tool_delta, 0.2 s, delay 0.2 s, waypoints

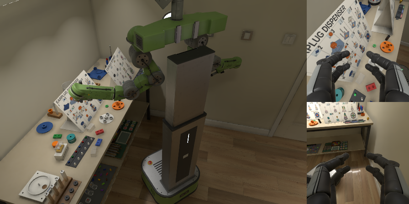R 463 991 1590, -78 54 31, 37 0 93, 40, tips 18 -28 147, 18 28 146, -18 28 146, -18 -28 147. L -485 893 1119, -18 72 67, 98 9 17, 40, tips 18 28 146, 18 -28 147, -18 -28 146, -18 28 146. Base. Camera 1150, -1 64 77, 100 1 0

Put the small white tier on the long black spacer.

R500500500500499500499t500501500i500500500m500500500r500501500 L476539544475500523499i500500500m500499500r500499500 B500500500
